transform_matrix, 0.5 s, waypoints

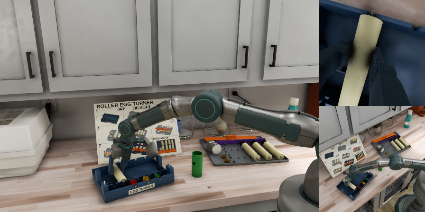R 738 428 37, 25 14 -96, -7 -98 -16, 34. Base. Camera -284 816 648, 83 -50 -26, -52 -85 -2
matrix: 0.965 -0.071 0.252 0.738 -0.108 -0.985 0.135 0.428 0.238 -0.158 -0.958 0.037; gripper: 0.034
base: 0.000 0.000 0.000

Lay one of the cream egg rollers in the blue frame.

matrix: 0.966 -0.071 0.250 0.738 -0.107 -0.985 0.134 0.427 0.237 -0.156 -0.959 0.036; gripper: 0.050
